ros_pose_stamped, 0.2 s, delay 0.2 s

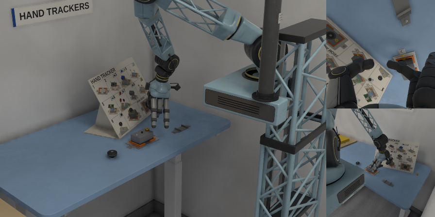R 594 32 948, 30 2 -95, -81 54 -25, 31, tips 0 -28 158, 30 125 157, 0 26 160, -30 125 157. Base. Camera -758 1565 1791, 60 -71 -38, -77 -64 0
pose: {position: {x: 0.5944, y: 0.0324, z: 0.9483}, orientation: {x: -0.477, y: 0.866, z: -0.066, w: 0.138}}
gripper: {position: 0.0309}
thumb: {thumb_x: 0.0000, thumb_y: -0.0284, thumb_z: 0.1583}
index: {index_x: 0.0303, index_y: 0.1245, index_z: 0.1572}
middle: {middle_x: 0.0000, middle_y: 0.0258, middle_z: 0.1601}
ring: {ring_x: -0.0303, ring_y: 0.1247, ring_z: 0.1568}
base: {forward: 0.0000, left: 0.0000, turn_left: 0.000}

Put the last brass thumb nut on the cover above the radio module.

pose: {position: {x: 0.6476, y: -0.0708, z: 0.9468}, orientation: {x: -0.512, y: 0.837, z: -0.120, w: 0.153}}
thumb: {thumb_x: 0.0000, thumb_y: -0.0274, thumb_z: 0.1584}
index: {index_x: 0.0303, index_y: 0.1247, index_z: 0.1573}
middle: {middle_x: 0.0000, middle_y: 0.0257, middle_z: 0.1602}
ring: {ring_x: -0.0303, ring_y: 0.1242, ring_z: 0.1573}
